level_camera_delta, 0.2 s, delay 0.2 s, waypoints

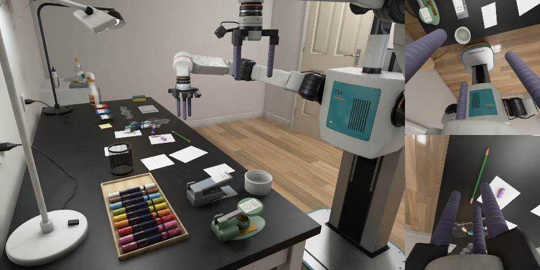R -87 376 1228, 0 100 0, 12 0 -99, 44. L 134 116 808, 0 100 0, -44 0 90, 116. Camera 488, 0 36 93, 100 0 0

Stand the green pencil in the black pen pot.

R489537497500497500492 L500500501
